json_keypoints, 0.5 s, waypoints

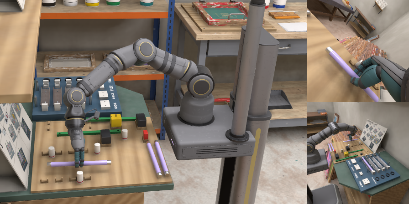R 531 266 46, 0 0 -100, 2 100 0, 11, tips 13 29 104, 17 53 105, 3 53 105. Base. Camera 562 1597 969, -18 -87 -46, -98 17 5
{"arm": {"points": [530.9, 265.7, 165.8, 530.9, 250.2, 45.8, 531.4, 281.7, 45.9], "thumb": [12.8, 28.9, 104.1], "index": [17.4, 52.8, 105.2], "middle": [3.2, 53.2, 105.1]}, "base": [0.0, 0.0, 0.000]}

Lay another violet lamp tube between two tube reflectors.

{"arm": {"points": [539.2, 139.1, 219.4, 534.2, 130.2, 99.4, 543.3, 148.0, 99.4], "thumb": [13.7, 41.3, 100.1], "index": [17.6, 43.8, 102.4], "middle": [3.2, 47.2, 103.1]}, "base": [0.0, 0.2, 0.000]}
